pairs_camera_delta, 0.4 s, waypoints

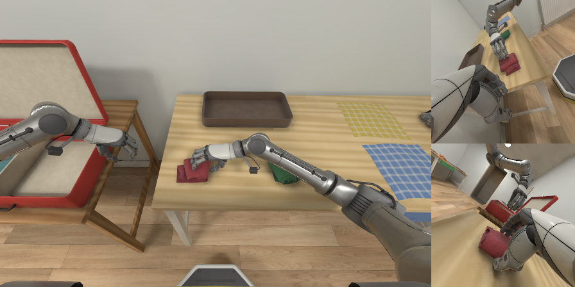R -45 96 714, -50 56 66, -87 -30 -40, 62, tips 12 12 134, 25 91 135, 7 90 135, -12 91 131. L -329 51 649, -1 64 77, -96 20 -18, 36, tips 14 -24 135, 25 -77 136, 6 -77 135, -12 -77 131. Base. Head 0 50. Camera 1467, 0 -64 -77

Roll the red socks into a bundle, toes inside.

R: position x=-1 y=+2 z=+2 grip=-15 thumb thumb_x=+2 thumb_y=+8 thumb_z=+0 index index_x=+0 index_y=-9 index_z=+0 middle middle_x=+0 middle_y=-9 middle_z=+0 ring ring_x=+1 ring_y=-9 ring_z=+0 | L: position x=+0 y=+0 z=+0 grip=-1 thumb thumb_x=+0 thumb_y=+1 thumb_z=-1 index index_x=+0 index_y=+0 index_z=+0 middle middle_x=+0 middle_y=+0 middle_z=+0 ring ring_x=+0 ring_y=+0 ring_z=+0 | base forward=+0 left=+0 turn_left=+0.0
